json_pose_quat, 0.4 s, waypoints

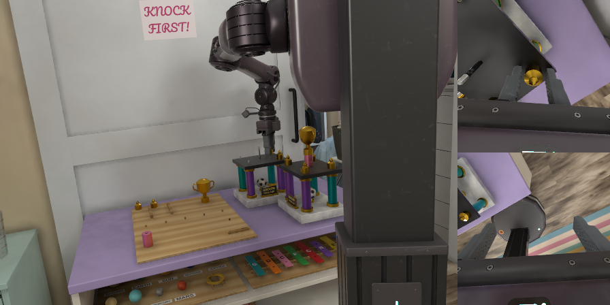R 407 -178 335, 0 0 -100, 0 -100 0, 110. L 619 215 170, 0 0 -100, 92 -40 0, 33. Base. Camera -740 181 459, 97 14 -21, 12 -99 -9
{"right": {"position": [0.407, -0.178, 0.335], "rotation": [0.000, 1.000, 0.000, -0.001], "gripper": 0.110}, "left": {"position": [0.619, 0.215, 0.170], "rotation": [0.001, 0.835, 0.550, 0.000], "gripper": 0.033}, "base": [0.000, 0.000, 0.000]}

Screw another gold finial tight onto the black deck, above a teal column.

{"right": {"position": [0.407, -0.177, 0.335]}, "left": {"position": [0.619, 0.216, 0.170], "rotation": [0.000, 0.519, 0.855, 0.001]}}
